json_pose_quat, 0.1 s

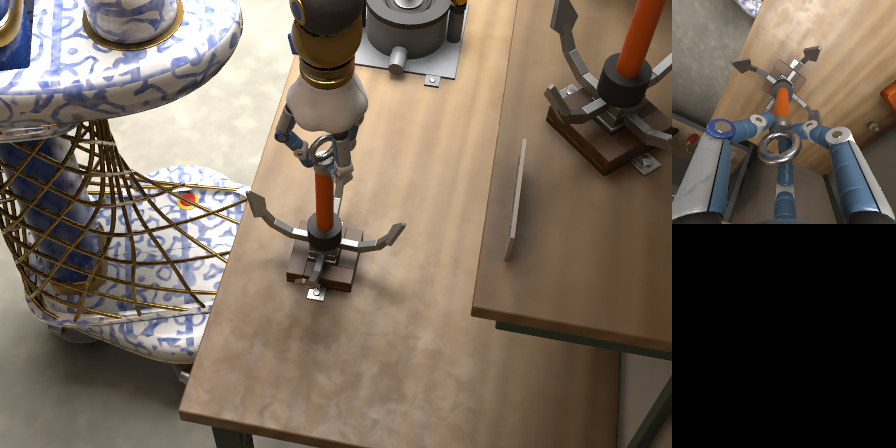R 313 -458 221, -1 -1 -100, 97 -26 0, 18, tips 0 -21 146, 4 14 142, -13 10 145. Base. Camera 223 -1198 1127, 8 58 -81, 99 -13 0
{"arm": {"position": [0.313, -0.458, 0.221], "rotation": [0.001, 0.794, 0.608, -0.005], "gripper": 0.018, "thumb": [0.000, -0.021, 0.146], "index": [0.004, 0.014, 0.142], "middle": [-0.013, 0.010, 0.145]}, "base": [0.000, 0.000, 0.000]}

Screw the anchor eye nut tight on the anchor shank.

{"arm": {"position": [0.312, -0.458, 0.221], "rotation": [0.004, 0.802, 0.598, -0.002], "gripper": 0.003, "thumb": [0.001, 0.001, 0.134], "index": [-0.005, 0.000, 0.135], "middle": [0.004, -0.014, 0.128]}}
